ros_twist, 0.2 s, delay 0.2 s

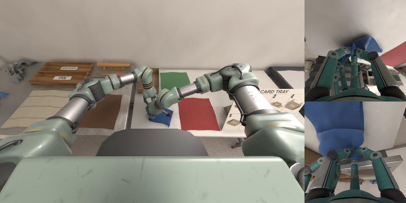R 406 17 874, 14 36 -92, -60 77 21, 4, tips 0 -13 148, 10 4 147, -6 1 148. L 472 -2 875, -27 -18 -95, 81 -57 -13, 4, tips 0 3 146, 10 -10 147, -10 -9 147. Base. Head 0 57. Camera 97 0 1494, 54 0 -84, 0 -100 0

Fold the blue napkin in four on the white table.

right_twist: {linear: {x: -0.013, y: -0.050, z: -0.036}, angular: {x: 0.17, y: -0.04, z: 0.00}}
right_gripper: {position: 0.004}
right_thumb: {thumb_x: 0.000, thumb_y: 0.000, thumb_z: 0.000}
right_index: {index_x: 0.000, index_y: 0.000, index_z: 0.000}
right_middle: {middle_x: 0.000, middle_y: 0.000, middle_z: 0.000}
left_twist: {linear: {x: -0.013, y: -0.047, z: -0.039}, angular: {x: 0.16, y: 0.01, z: 0.00}}
left_gripper: {position: 0.000}
left_thumb: {thumb_x: 0.000, thumb_y: 0.000, thumb_z: 0.000}
left_index: {index_x: 0.000, index_y: 0.000, index_z: 0.000}
left_middle: {middle_x: 0.000, middle_y: 0.000, middle_z: 0.000}
cmd_vel: {linear: {x: 0.000, y: 0.000}, angular: {z: 0.00}}
head: {pan: 0.00, tilt: 0.00}
